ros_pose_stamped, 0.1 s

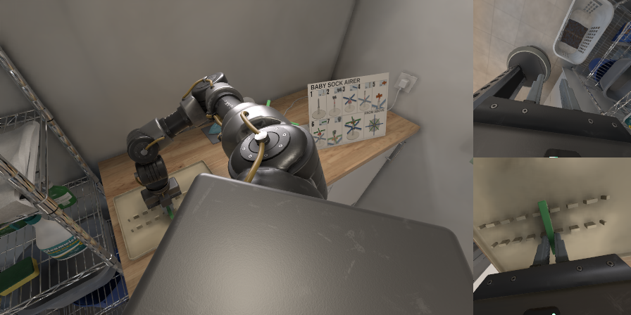R 415 -400 950, 0 0 -100, -67 -75 0, 11. L 372 189 1024, 0 0 -100, 87 -50 0, 32. Head -74 46. Camera 73 -78 1626, 19 -67 -72, -96 -28 0
right_pose: {position: {x: 0.4151, y: -0.4004, z: 0.9505}, orientation: {x: -0.934, y: 0.356, z: 0.001, w: 0.002}}
right_gripper: {position: 0.0109}
left_pose: {position: {x: 0.3720, y: 0.1889, z: 1.0243}, orientation: {x: -0.865, y: -0.501, z: 0.001, w: 0.001}}
left_gripper: {position: 0.0317}
head: {pan: -1.291, tilt: 0.801}

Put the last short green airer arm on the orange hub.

right_pose: {position: {x: 0.4120, y: -0.4035, z: 0.9713}, orientation: {x: -0.934, y: 0.356, z: 0.001, w: 0.002}}
right_gripper: {position: 0.0000}
left_pose: {position: {x: 0.3717, y: 0.1889, z: 1.0245}, orientation: {x: -0.865, y: -0.501, z: 0.001, w: 0.001}}
head: {pan: -1.290, tilt: 0.801}
